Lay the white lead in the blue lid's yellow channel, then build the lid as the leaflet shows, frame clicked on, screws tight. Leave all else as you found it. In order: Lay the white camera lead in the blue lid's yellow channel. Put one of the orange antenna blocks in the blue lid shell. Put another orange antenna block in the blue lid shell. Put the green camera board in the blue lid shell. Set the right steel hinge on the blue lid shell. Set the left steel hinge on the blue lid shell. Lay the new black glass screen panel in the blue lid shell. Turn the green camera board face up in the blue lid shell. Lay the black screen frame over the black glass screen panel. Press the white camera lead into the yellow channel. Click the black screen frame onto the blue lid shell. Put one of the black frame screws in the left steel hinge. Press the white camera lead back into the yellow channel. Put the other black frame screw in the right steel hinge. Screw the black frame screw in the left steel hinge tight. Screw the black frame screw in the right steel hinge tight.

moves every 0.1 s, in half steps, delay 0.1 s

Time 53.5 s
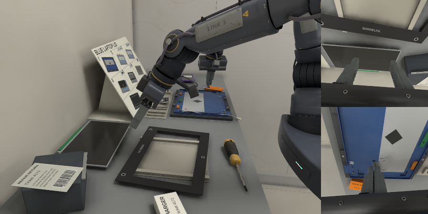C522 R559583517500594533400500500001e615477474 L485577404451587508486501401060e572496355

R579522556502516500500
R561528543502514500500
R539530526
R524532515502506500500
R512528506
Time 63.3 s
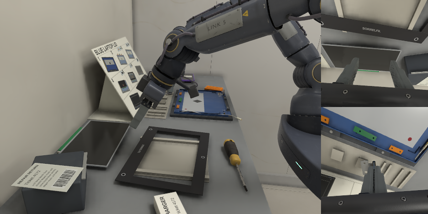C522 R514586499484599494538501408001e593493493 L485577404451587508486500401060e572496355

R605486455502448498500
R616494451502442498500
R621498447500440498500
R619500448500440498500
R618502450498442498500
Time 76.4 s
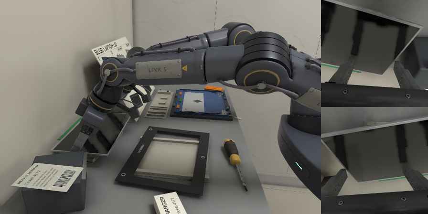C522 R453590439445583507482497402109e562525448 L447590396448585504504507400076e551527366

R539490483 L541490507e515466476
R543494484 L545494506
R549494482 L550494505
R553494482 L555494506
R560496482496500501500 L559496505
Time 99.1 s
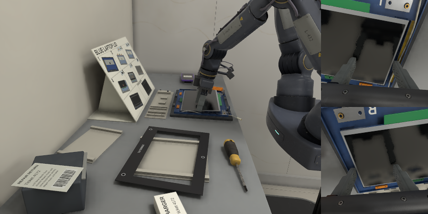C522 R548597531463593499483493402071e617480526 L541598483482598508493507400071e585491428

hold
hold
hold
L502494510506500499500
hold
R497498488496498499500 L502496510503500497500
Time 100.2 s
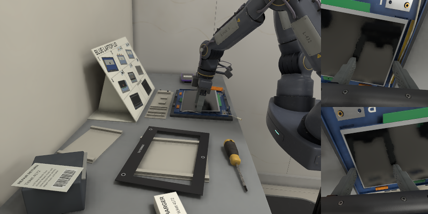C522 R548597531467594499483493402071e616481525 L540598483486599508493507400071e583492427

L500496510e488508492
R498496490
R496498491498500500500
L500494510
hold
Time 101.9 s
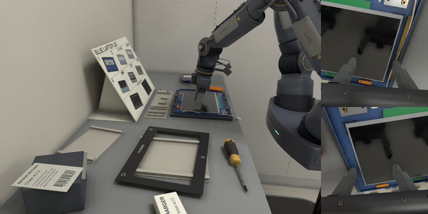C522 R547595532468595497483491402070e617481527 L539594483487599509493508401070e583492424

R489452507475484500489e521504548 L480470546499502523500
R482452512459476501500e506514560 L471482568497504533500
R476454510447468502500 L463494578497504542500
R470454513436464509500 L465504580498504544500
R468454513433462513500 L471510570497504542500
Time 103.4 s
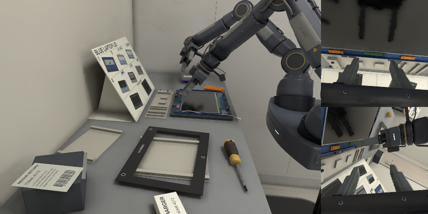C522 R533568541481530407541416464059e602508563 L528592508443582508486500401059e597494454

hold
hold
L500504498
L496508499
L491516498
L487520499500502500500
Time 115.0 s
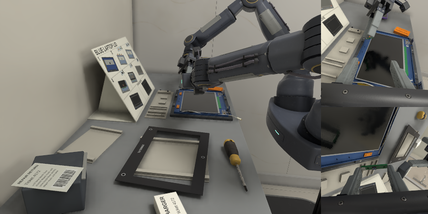C522 R526582505475567430529436428049e602493541 L534573471498548587600505500062e580516363

R486536520567546507500e514460384 L505510423439548592500
R489532515562546512500 L503508423436552587500
R492528510555540514500 L503508423431558582500
R494524508544532514500 L504506421425562575500
R495520507529522512500 L504504421423562565500
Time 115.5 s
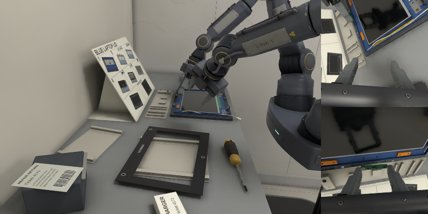C522 R523592509455589490496487401049e605485511 L534576451475578557555560442062e598496367

R499520504516512507500 L504502419419564560500
R501518504507506503500 L509500416423558549500
R502514502 L516498408432544534500
L525498394447522520463
R502502500 L536498381468498505500
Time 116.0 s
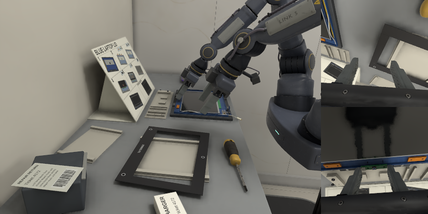C522 R522596510450586508485501401049e603488494 L535577429454587519490516402062e614484376

L546498368485482499500
L552496361495472495500
R502498502 L552496361499466496500
L552496361499464496500
L551494365498466498500
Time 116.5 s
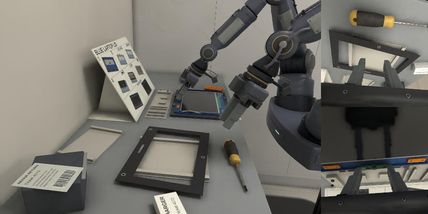C522 R522597510450586508486501401049e603488495 L546576396452588499504501400027e635477388

L547494382498472498500
L538496405498478498500
L525498439500484498500
L514498464500490500500
hold
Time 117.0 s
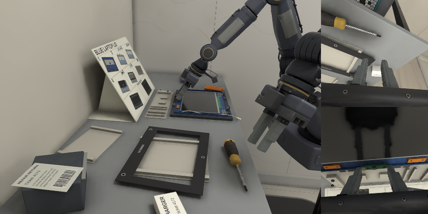C522 R522597510450586508486501401049e603488495 L556576369455589488527500404025e641475394

L502498498498500500500
L502498502
hold
hold
hold
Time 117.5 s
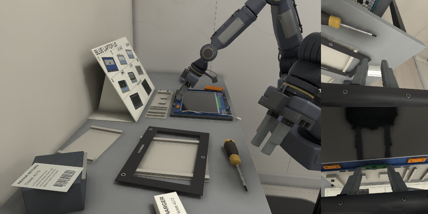C522 R522597510450586508486501401049e603488495 L557576367455588487529500404025e642475394

R503500503 L501498504
hold
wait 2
R502500502
R502502502
R502504502
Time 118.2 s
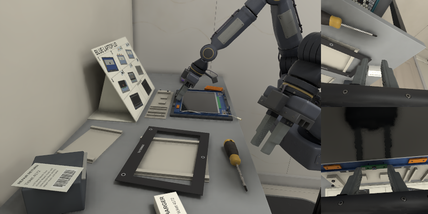C522 R522597510450586508486501401049e603488495 L556576367455588487529500404025e642475394

R502504502
hold
R500502502
hold
R498500500
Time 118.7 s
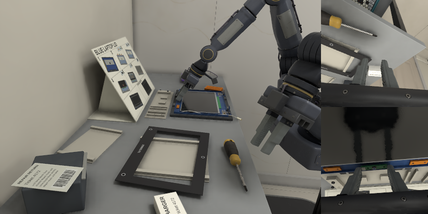C522 R522598510450586508486501401049e602488495 L556576367455588487529500404025e642475394

R500500500
R500502502
R502504502498500500500
R502506502
hold
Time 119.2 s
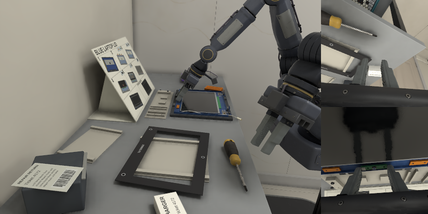C522 R522599510450586507486500401049e602489496 L556576367455588487529500404025e641475394

hold
hold
R502498502500500500511
hold
hold
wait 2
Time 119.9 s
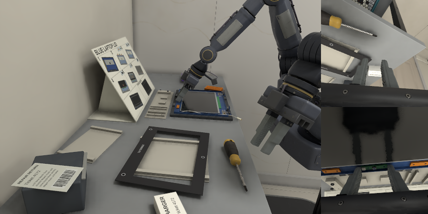C522 R522599510450586507486500401057e601489496 L556576367455588487529500404025e642475394

hold
R500500500
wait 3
R502498502
hold
R502492502
R502484500
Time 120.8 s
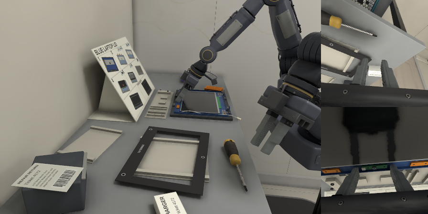C522 R522599510450586507486500401060e601489496 L556576367455588487529500404025e642475394

R503472495500496500500
R503460487502494498500
R505454466503486495500
R508458435506474490500
R511470403508464488483
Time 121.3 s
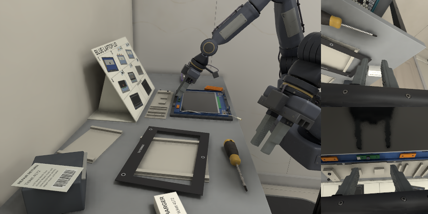C522 R523591505452587505493502400060e606486494 L556576367455588487529500404025e642475394

R513484376509456486500
R515496361509450486500
R516498355507448486500
R516500355505448487500
R516498355503446487500
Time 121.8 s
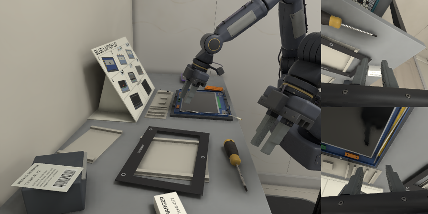C522 R525588471463593494535508407043e610487485 L556576367455588487529500404025e642475394

R516500357502446489500e481526470
R518498356500446492500e478530468
R519498350497444495500e473536465
R516498355495446495500
R515500359495446495500
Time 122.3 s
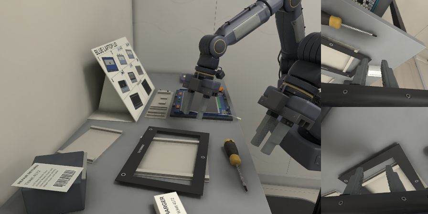C522 R529588433478595480575504434043e605494477 L556576367455588487529500404025e642476394

R515502361493448497500
R514508376494452499500
R512516401492460500500
R509522430494470501500
R505522458494480501500
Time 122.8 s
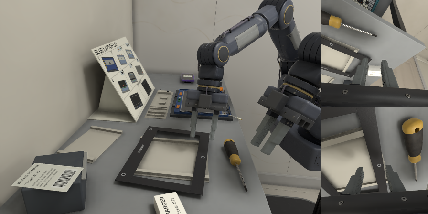C522 R532591402490595469595500470043e596508468 L556576367455588487529500404025e642476394

R504516481496488501500
R501506494
hold
R502498502
hold
L502498502
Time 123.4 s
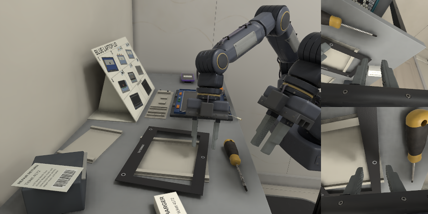C522 R532594398492594467597500477043e593513466 L556576367455588487529500404025e642476394

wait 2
R500504500
R500510498
R497518495
R496522493
R497522495
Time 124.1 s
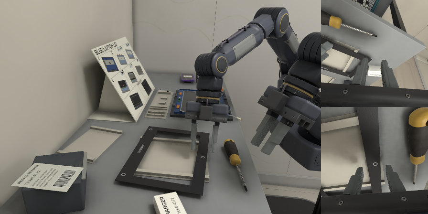C522 R531596397492594467597500477043e592515465 L556576367455588487529500404025e642476394

R499518496
R501514496
R502508498
R500502500
hold
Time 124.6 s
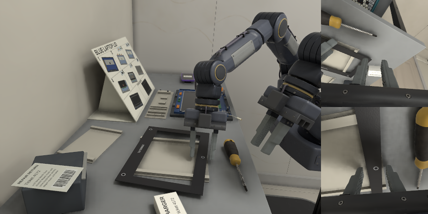C522 R531601395492594467597500477043e591518463 L556576367455588487529500404025e642476394

hold
R502498502500500500479
hold
R502500502
hold
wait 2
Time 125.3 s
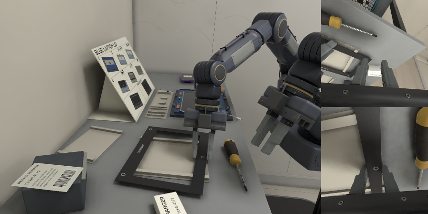C522 R531601395492594467597500477028e591519463 L556576367455588487529500404025e642476394

R502500502500500500492
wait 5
R502498502
R502494502
R502486502
R502476502
R503466503500502500500
R504458507500506500500
R506456519500512502500e524464505
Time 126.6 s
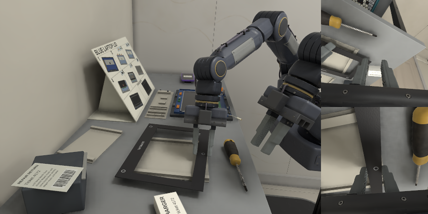C522 R531597395493594467597499477028e592517464 L556576367455588487529500404025e642476394

R510464535502520502500
R514472552502532500500
R515484564502542500500
R514490569500550500500
R509496564502556500500
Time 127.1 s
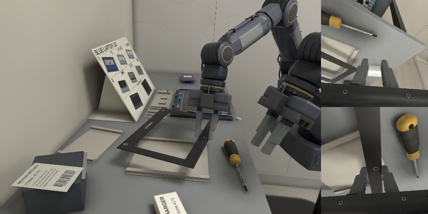C522 R533589405485594470590500456028e600505467 L556576367455588487529500404025e642476394

R498498554502558500500
R489498542502556500500
R483498533502558500500
R480500529502558500500e526516461
R480498529500556502500
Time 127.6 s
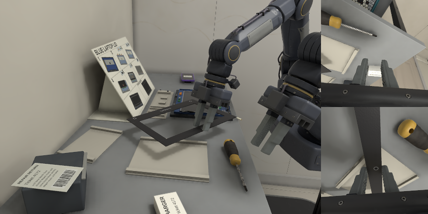C522 R532589418474595482556500417028e609500464 L556576367455588487529500404025e642476394

R479498532500556502500
R477496536498556502500
R477498542500558500500
R477498551500558500500
R476500555500558500500
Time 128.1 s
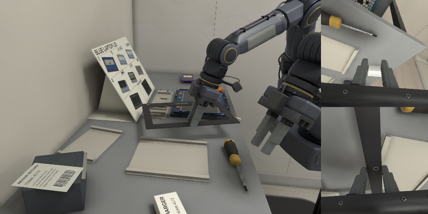C522 R526589426468595497509500400028e612505457 L556576367455588487529500404025e642476394

R474498557500556502500
R475498559502556502500
R477498563500558502500 L502498508500502500500
R480500566500558500500e480528492 L502500516500506498500
R486498571500556500500 L502502536499516496500
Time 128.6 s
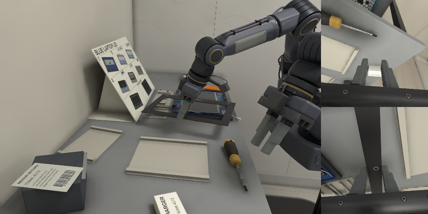C522 R519589441470594514458500409028e609511454 L556576367455588487528500404025e642476394

R487498579500558500500 L503506557498526492497
R492498582500558500500 L501510586498538490500
R493498584500556498500 L500514609500548490500
R495498585500556500500 L501516627502558489500
R498498589502554502500 L502516635502562491500
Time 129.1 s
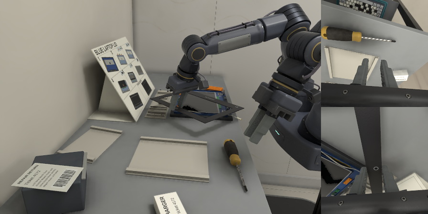C522 R516589461482595526419500442028e602515455 L556578384459591497502498400022e642476392

R503498592504552501500 L507516638501558496500
R509498592502546500500e479506515 L514516632502548500500
R516498597500542500500 L523514628504534501500
R521498600500536500500 L535514623505522503500
R523498593502530500500 L540514612503508505500
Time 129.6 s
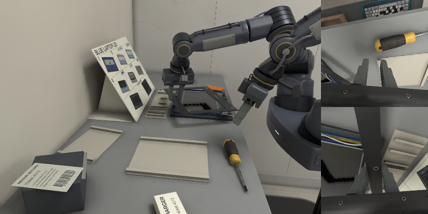C522 R517589484494594533401500483028e596516460 L559582418466593515458499409022e634478386

R523498583502526500500 L541512599503498505500
R520500571502524500500 L541510589505492505500
R518504561502520500500 L543510589505490505500
R516506552500516500500 L545512588503490505500
R514512544500514500500 L545516590503490505500
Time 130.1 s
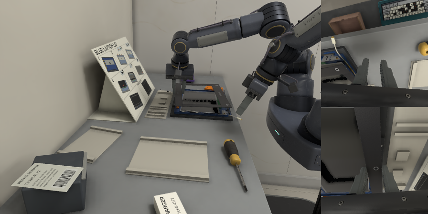C522 R522589504502594534400500506028e594513465 L569586443462591517458499409022e621480383

R512518532500510500500e490510502 L543522589503490505500
R510524518502506500500 L538528577503490503500
R508522508 L530528559503492503500
R506518501 L518524535e443522556
R504512499 L510522516
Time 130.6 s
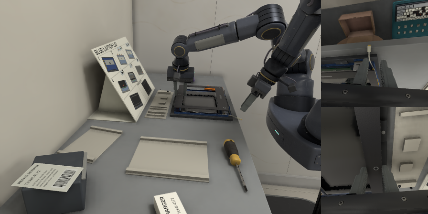C522 R525594511505594535401500514028e592515466 L579592463457589516465499406022e593485399

R502506500 L505514505
R502502500498500500500 L502506502
hold
R502498502
hold
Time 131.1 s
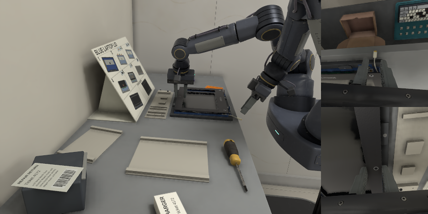C522 R525596511505594534401500514028e591515466 L580595465456588516465500406022e588487404

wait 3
L502500500
hold
hold
L500504500
L498510500
L494520501500498500500
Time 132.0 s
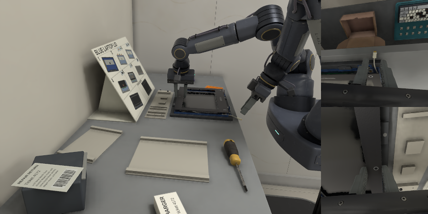C522 R525596511505594534401500514028e591515466 L580596465456588516465500406022e588488404

L491526504
L491524504502498502500
L493520504
L494514501
L495510503
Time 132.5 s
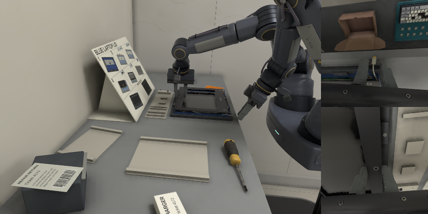C522 R525596511505594534401500514028e591515466 L578602466456588516467501406022e582492408

hold
hold
hold
L502500500498500500485
hold
L502500502500500500500
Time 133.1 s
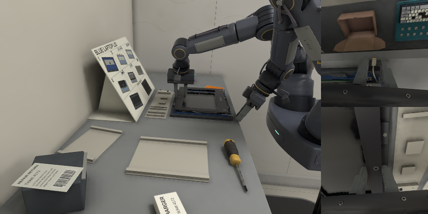C522 R525596511505594534401500514028e591515466 L577603466456588516467500406021e580493410

hold
hold
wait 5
L502496500
L502494500500498498500
L504494499500496498500
